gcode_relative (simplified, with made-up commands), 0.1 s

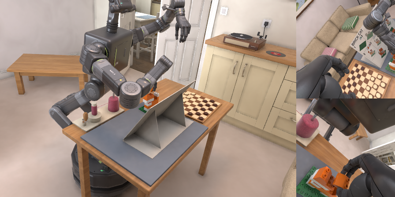R 309 13 169, 10 22 -97, -93 38 -1, 27, tips 16 24 125, 24 66 126, 6 66 125, -10 43 56, -22 42 51. L 379 249 427, 0 -1 -100, -71 71 -1, 46, tips 15 -16 124, 24 -77 125, 6 -77 125, -10 -40 66, -21 -39 60. Base. Camera 719 -1160 785, -30 82 -49, 92 38 8

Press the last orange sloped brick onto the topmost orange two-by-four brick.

T1 G91 G1 X-0.1 Y0.2 Z-0.4 A0.0 B0.0 C0.0 S12.0
T2 G91 G1 X0.0 Y0.0 Z0.0 A0.0 B0.0 C0.0 S46.3
